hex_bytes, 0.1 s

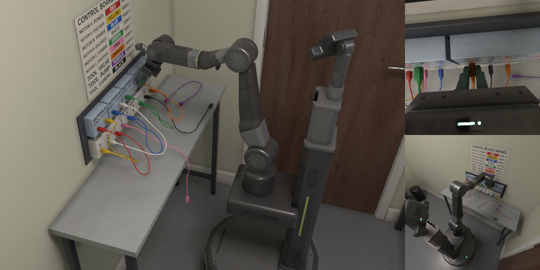R -256 964 1653, -48 86 15, 29 0 96, 13. Base. Camera 1177, 1 60 80, 100 -1 0

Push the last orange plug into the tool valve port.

8048027F9800800800C11800800800
